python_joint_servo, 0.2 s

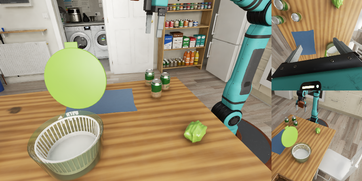R joints -2 -8 85 2 97 -3, 573 25 415, 9 3 -100, -10 99 2, 106. Camera 760 659 518, -14 -86 -50, -98 18 -3
arm.servo_j([-0.037, -0.134, 1.484, 0.027, 1.698, -0.060])
arm.gripper.move(0.106)

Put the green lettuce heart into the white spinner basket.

arm.servo_j([-0.079, -0.221, 1.650, 0.053, 1.549, -0.080])
arm.gripper.move(0.103)
